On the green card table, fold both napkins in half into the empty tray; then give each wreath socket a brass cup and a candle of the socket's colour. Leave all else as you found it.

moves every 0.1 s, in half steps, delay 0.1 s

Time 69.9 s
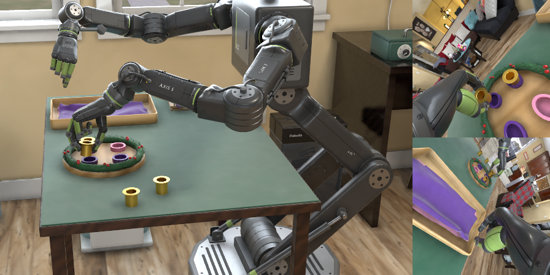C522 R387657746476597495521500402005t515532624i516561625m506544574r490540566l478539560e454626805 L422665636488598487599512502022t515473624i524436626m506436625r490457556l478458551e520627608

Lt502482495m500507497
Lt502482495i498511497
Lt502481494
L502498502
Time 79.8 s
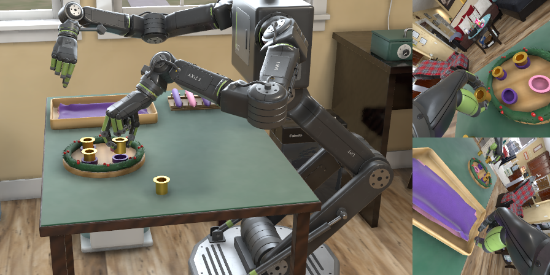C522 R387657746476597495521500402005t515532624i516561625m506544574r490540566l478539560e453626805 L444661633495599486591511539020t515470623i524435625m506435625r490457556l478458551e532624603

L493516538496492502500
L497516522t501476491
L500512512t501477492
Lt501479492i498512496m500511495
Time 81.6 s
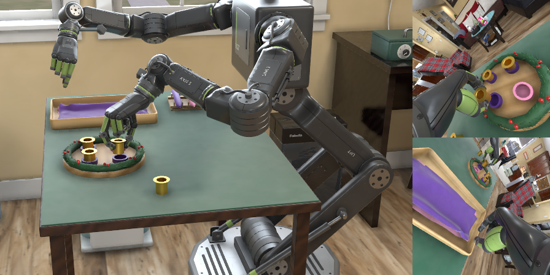C522 R387657746476597495521500402005t515532624i516561625m506544574r490540566l478539560e454626805 L442665640495598483589512544020t515470623i524435625m506435625r490457556l478458551e523630607

L503506516498500502500m499511496
L505506516t501478492
L506508512
L504510506
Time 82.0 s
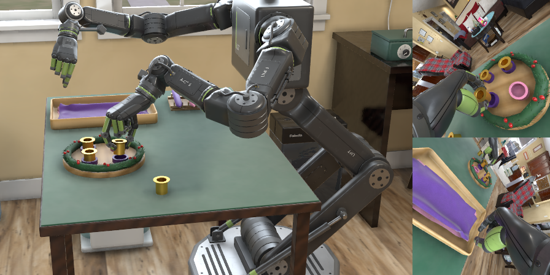C522 R387657746476597495521500402005t515532624i516561625m506544574r490540566l478539560e454626805 L443666642494598483589513543020t515470623i524435625m506435625r490457556l478458551e522631608

L502512502
L500508500
L502504500
hold
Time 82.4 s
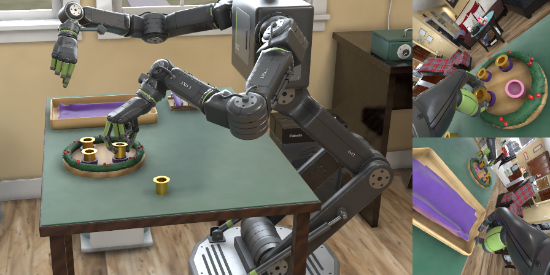C522 R387657746476597495521500402005t515532624i516561625m506544574r490540566l478539560e454626805 L443669643494598482589513544020t515470623i524435625m505435625r490457556l478458551e522633609

L502500502
L500500504
L502502506t501479493
L502502506
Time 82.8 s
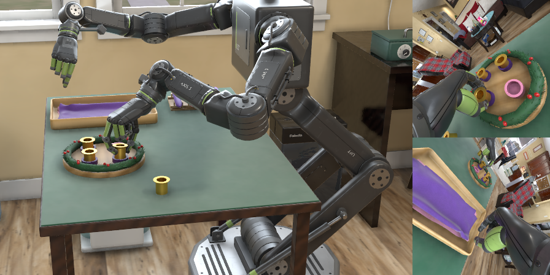C522 R387657746476597495521500402005t515532624i516561625m506544574r490540566l478539560e454626805 L443670643494598482589513544020t515470623i524435625m505435625r490457556l478458551e522633609

L502502506
L502504504506500498500t501480493
L502504500512500498500
L502504498514500498500t503481494m501511496
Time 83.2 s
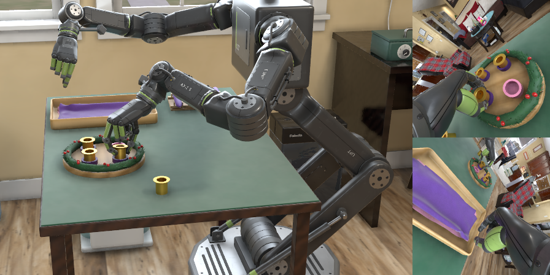C522 R387657746476597495521500402005t515532624i516561625m506544574r490540566l478539560e454626805 L443671644494598484589512544020t514470623i524435625m505435625r490457556l478458551e522633609

L502504496514500498500
L502502496514500500500
L502502496514500500500
L500504498
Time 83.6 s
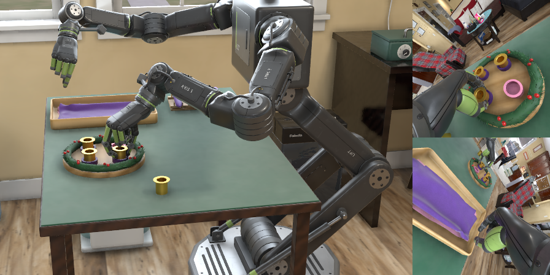C522 R387657746476597495521500402005t515532624i516561625m506544574r490540566l478539560e454626805 L443671643495600493589508545020t514470623i524435625m506435625r490457556l478458551e526633607

L500506500
L502508500
hold
hold
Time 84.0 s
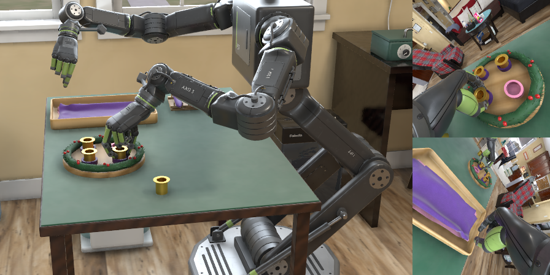C522 R387657746476597495521500402005t515532624i516561625m506544574r490540566l478539560e453626805 L443672643495600498589506545020t515470623i524435625m506435625r490457556l478458551e527632607

L500498500t501489497i499506498m500506498
Lt499500500i500501500m500501500
Lt500502500i500498500m500498500
Lt500504500i500496500m500496500
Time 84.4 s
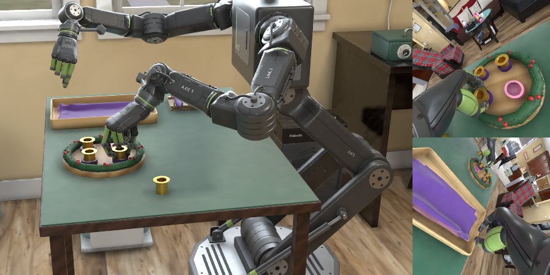C522 R387657746476597495521500402005t515532624i516561625m506544574r490540566l478539560e453626805 L443671643495600498589505545022t514472624i525435625m506435625r490457556l478458551e527632607

Lt500510500i500489500m500489500r500501502l500501501
Lt500513501i499488500m500488500r500504504l501502505
Lt501511500i499493500m500493500r500501505l500501504
Lt501504500r500501503l501502504
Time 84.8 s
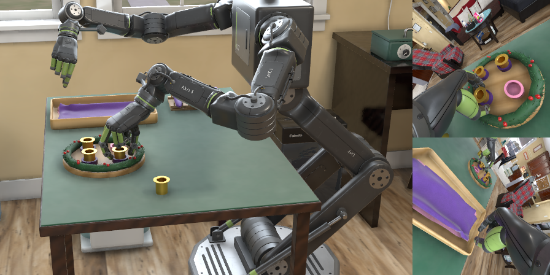C522 R387657746476597495521500402005t515532624i516561625m506544574r490540566l478539560e454626805 L443672643495600498589505545045t514483624i524423625m506423625r490459559l478460554e527632607

Lr500499504l500501504
Lt500499500l501501504
Lr500500503
L502494500
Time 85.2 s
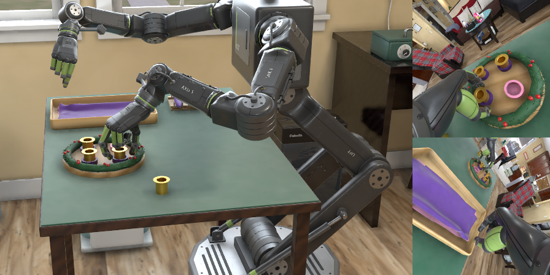C522 R387657746476597495521500402005t515532624i516561625m506544574r490540566l478539560e454626805 L443672643495600498589505545047t515485624i524422625m506422625r490459563l479461558e527632607

L504480498r500500501
L506460496r500501501
L515450485
L529450465502500498500r500501501
